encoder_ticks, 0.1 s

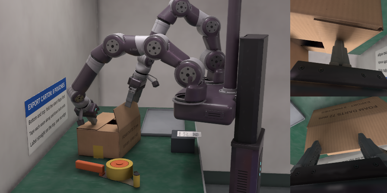R joints -30 10 36 108 -39 12 64, 401 -24 229, 31 3 -95, -7 100 0, 94. L joints 8 54 23 68 -125 -54 44, 535 107 154, 4 -67 -74, 100 6 0, 0. Torso joints 764. Base. Camera -319 1508 658, 38 -89 -23, -92 -39 0
1705,2160,2459,3278,1601,2186,2774,94,2140,2660,2313,2827,627,1428,2551,0,764,0,0,2048

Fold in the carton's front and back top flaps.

1726,2231,2440,3223,1612,2182,2744,94,2139,2670,2313,2820,628,1433,2550,0,764,0,0,2048
